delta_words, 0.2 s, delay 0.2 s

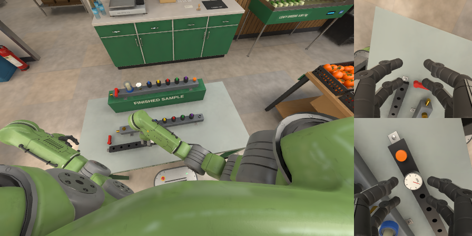R -167 722 239, 0 100 0, -23 0 -97, 46, tips 19 -31 147, 18 31 146, -18 30 147, -18 -31 147. L -575 661 158, 0 100 0, -46 0 89, 33, tips 18 24 147, 18 -25 147, -18 -24 147, -18 24 147. Base. Head -10 62. Camera 1632, 0 88 47, 100 0 0

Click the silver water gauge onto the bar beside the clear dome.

R down 3 ccw 2t500501500i500500500m500499500r500500500 L right 0 tipaway 0 open 1t500500500i500500500m500500500r500500500 B500500500 E500500
